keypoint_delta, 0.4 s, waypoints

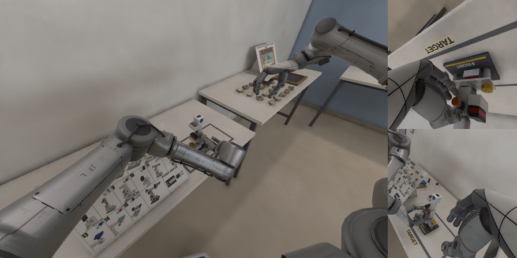R 305 283 556, -23 96 -14, -93 -18 31, 38, tips 14 23 134, 25 78 135, 7 77 136, -11 43 72. L 54 517 510, -63 6 78, -47 -82 -32, 26, tips 15 -30 134, 25 -72 135, 6 -72 135, -11 -43 71. Base. Camera 635, 0 66 75, 100 0 0

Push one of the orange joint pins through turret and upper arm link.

R500500500497500501505501498t500500500m500501500r500500499 L509500490506510504494490496t501494500i500508500m500508500r500500500 B500500500
